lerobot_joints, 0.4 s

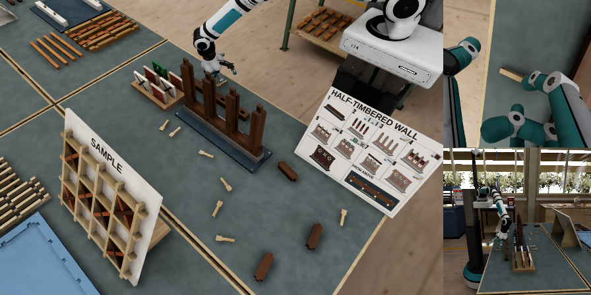R joints 59 77 59 -18 56 -5, 321 -556 62, -32 4 -95, 70 -67 -26, 65, tips 0 -78 147, 21 -7 147, -13 -17 93, -13 18 147, -112 -36 130. Torso joints 863. Base. Camera 1118 219 1007, -43 -41 -81, -68 73 -1
{"j1.pos": 59.0, "j2.pos": 77.4, "j3.pos": 59.2, "j4.pos": -17.6, "j5.pos": 56.3, "j6.pos": -5.2, "grip.pos": 41, "thumb_x.pos": 0.0, "thumb_y.pos": -77.8, "thumb_z.pos": 146.8, "index_x.pos": 21.2, "index_y.pos": -6.9, "index_z.pos": 146.8, "middle_x.pos": -12.7, "middle_y.pos": -17.1, "middle_z.pos": 93.2, "ring_x.pos": -12.9, "ring_y.pos": 18.2, "ring_z.pos": 146.9, "little_x.pos": -111.5, "little_y.pos": -36.2, "little_z.pos": 130.4, "t1.pos": 863.1, "forward.pos": 0.0, "left.pos": 0.0, "turn_left.pos": 0.0}

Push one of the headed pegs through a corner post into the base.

{"j1.pos": 58.9, "j2.pos": 78.1, "j3.pos": 58.7, "j4.pos": -17.6, "j5.pos": 56.1, "j6.pos": -4.9, "grip.pos": 41, "thumb_x.pos": 0.0, "thumb_y.pos": -77.6, "thumb_z.pos": 146.9, "index_x.pos": 21.1, "index_y.pos": -7.0, "index_z.pos": 146.3, "middle_x.pos": -12.8, "middle_y.pos": -17.2, "middle_z.pos": 93.2, "ring_x.pos": -12.8, "ring_y.pos": 18.1, "ring_z.pos": 146.9, "little_x.pos": -112.5, "little_y.pos": -36.6, "little_z.pos": 129.4, "t1.pos": 863.0, "forward.pos": 0.0, "left.pos": 0.1, "turn_left.pos": 0.0}
